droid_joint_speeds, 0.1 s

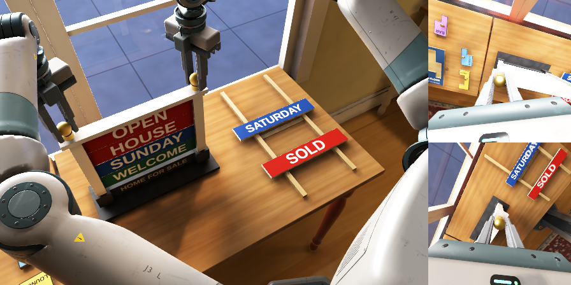R joints 111 29 -99 89 108 -91 -31, 642 -145 341, 0 0 -100, -100 -1 0, 31. L joints 103 18 -92 53 -82 99 37, 771 168 341, 0 0 -100, 1 -100 0, 30. Torso joints 717. Base. Camera 179 340 951, 39 -47 -79, -78 -63 -2

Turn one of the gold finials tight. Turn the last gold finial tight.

[0.11, -0.03, -0.21, -0.07, 0.18, 0.10, 2.04, 0.84, -0.03, 0.01, 0.08, 0.02, -0.06, 0.03, -2.14, 1.00, 0.002, 0.000, 0.000, 0.00]
